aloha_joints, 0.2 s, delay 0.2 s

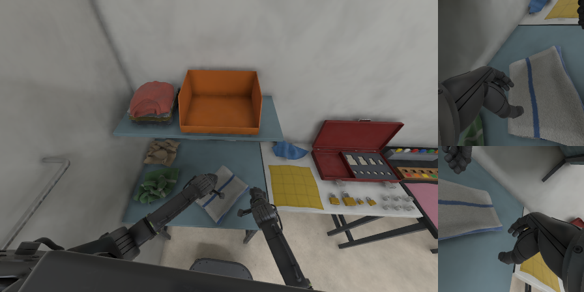R joints -11 7 -22 99 -19 -47 31, 420 -109 881, 10 0 -99, 99 1 10, 44, tips 13 11 104, 18 68 105, 3 68 105, -11 68 102, -23 70 92. L joints 10 18 -42 92 0 -60 38, 454 79 887, -6 2 -100, -99 14 6, 44, tips 12 -11 104, 18 -68 105, 3 -68 105, -11 -68 102, -23 -70 92. Torso joints 940. Base. Head 7 50. Camera 128 9 1605, 63 8 -77, 12 -99 0
[0.177, 0.306, -0.737, 1.599, -0.006, -1.049, 0.662, 0.55, 0.012, -0.011, 0.104, 0.018, -0.068, 0.105, 0.003, -0.068, 0.105, -0.011, -0.068, 0.102, -0.023, -0.070, 0.092, -0.192, 0.114, -0.387, 1.728, -0.327, -0.828, 0.542, 0.55, 0.013, 0.011, 0.104, 0.018, 0.068, 0.105, 0.003, 0.068, 0.105, -0.011, 0.068, 0.102, -0.023, 0.070, 0.092, 0.940, 0.000, 0.000, 0.000, 0.122, 0.880]

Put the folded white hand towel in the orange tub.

[0.350, 0.357, -0.811, 1.402, 0.316, -0.898, 0.342, 0.55, 0.012, -0.010, 0.104, 0.018, -0.068, 0.105, 0.003, -0.067, 0.105, -0.011, -0.068, 0.102, -0.023, -0.070, 0.092, -0.104, 0.038, -0.470, 1.614, -0.459, -0.960, 0.759, 0.56, 0.013, 0.011, 0.104, 0.018, 0.068, 0.105, 0.003, 0.067, 0.105, -0.011, 0.068, 0.102, -0.023, 0.070, 0.092, 0.940, 0.000, 0.000, 0.000, 0.123, 0.879]
